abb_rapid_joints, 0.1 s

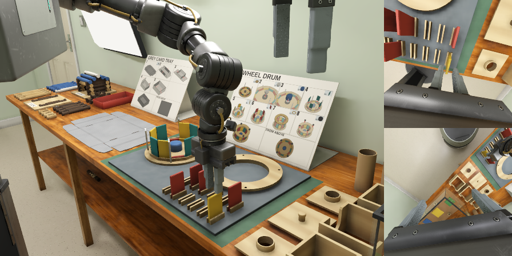R joints 124 32 -123 99 -72 26 153, 540 -284 472, 0 0 -100, 0 100 0, 110. L joints 68 0 -105 73 -70 -16 17, 463 16 111, -1 0 -100, 55 -84 -1, 22. Torso joints 903. Base. Camera 358 -732 552, 7 93 -35, 99 -10 -6
T_ROB_R: MoveAbsJ [124.0,32.1,-123.2,99.4,-71.9,25.7,153.1], vmax, fine, tool0;
T_ROB_R: g_MoveTo 110.0;
T_ROB_L: MoveAbsJ [68.1,-0.4,-105.1,73.1,-69.7,-16.4,16.9], vmax, fine, tool0;
T_ROB_L: g_MoveTo 21.7;
Set_torso [903.5];
Set_base [0.0,0.0,0.0];

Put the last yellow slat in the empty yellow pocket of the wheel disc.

T_ROB_R: MoveAbsJ [123.9,32.0,-123.2,99.4,-71.9,25.7,153.1], vmax, fine, tool0;
T_ROB_L: MoveAbsJ [67.3,-0.6,-105.6,71.8,-68.5,-16.6,15.6], vmax, fine, tool0;
Set_base [0.1,0.0,0.0];
